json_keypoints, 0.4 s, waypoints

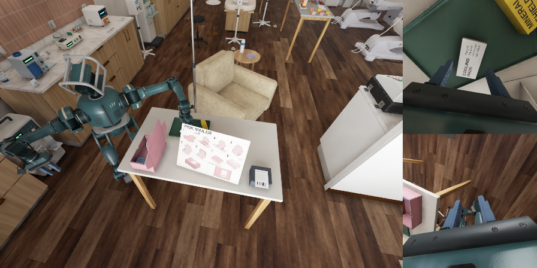R 390 -366 1035, 22 23 -95, -23 -93 -28, 35. L 416 460 915, 1 0 -100, 100 10 1, 71. Base. Camera 1253 24 1929, -53 36 -76, 57 82 0
{"right": {"points": [363.9, -393.3, 1148.7, 396.7, -339.9, 1042.6, 384.1, -391.6, 1027.2]}, "left": {"points": [415.8, 459.6, 1034.6, 461.8, 464.1, 914.9, 371.0, 455.2, 914.4]}, "base": [0.0, 0.0, 0.000]}

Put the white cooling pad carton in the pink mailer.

{"left": {"points": [416.5, 459.4, 992.8, 462.7, 463.9, 873.2, 372.0, 455.0, 872.5]}}
